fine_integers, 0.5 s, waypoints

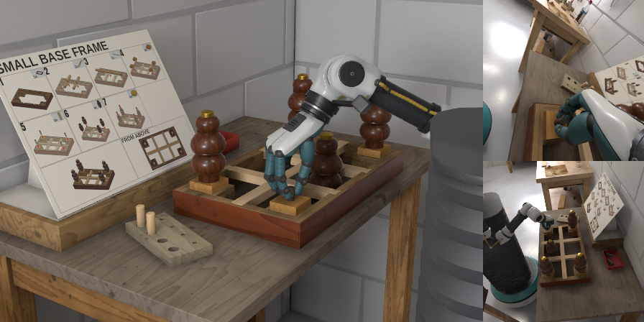R 385 -218 85, 0 0 -100, 76 64 0, 8, tips 15 34 124, 24 58 125, 6 57 125, -10 40 63, -21 39 57. Base. Camera 178 949 566, 23 -91 -34, -97 -24 -1
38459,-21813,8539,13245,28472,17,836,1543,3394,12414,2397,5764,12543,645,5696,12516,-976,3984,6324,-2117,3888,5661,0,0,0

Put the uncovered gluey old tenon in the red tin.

38503,-21803,8814,9764,29848,46,0,1635,4279,12164,2289,5247,12381,631,5271,12324,-969,3977,5881,-2074,3982,5282,-7,2,-1
